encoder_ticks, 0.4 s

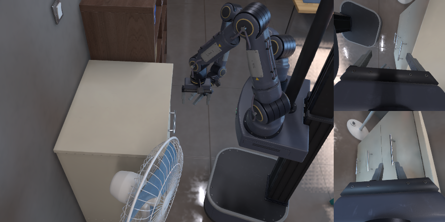R joints 37 75 5 107 -87 -40 -79, 421 -106 142, 41 78 -47, 59 16 79, 34. L joints -45 34 -29 120 -6 36 130, 365 99 347, 0 0 -100, 96 27 0, 99. Torso joints 539. Base. Camera 171 1078 1323, 22 -65 -73, -95 -33 0
2464,2905,2105,3264,1053,1591,1144,34,1539,2438,1717,3417,1985,2454,3522,99,539,0,0,2048

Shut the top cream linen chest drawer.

done
